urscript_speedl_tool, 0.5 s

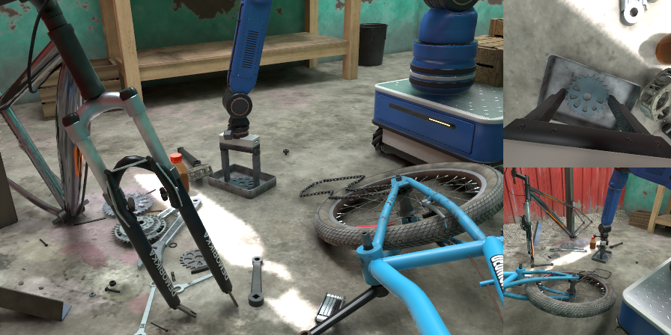R -61 675 1487, 0 100 1, -87 0 50, 105. Camera 691, -2 39 92, 100 4 0

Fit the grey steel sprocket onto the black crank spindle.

speedl(in_tool([0.000, 0.000, -0.009, 0.00, 0.00, 0.00]), a=5)
rq_move(66)
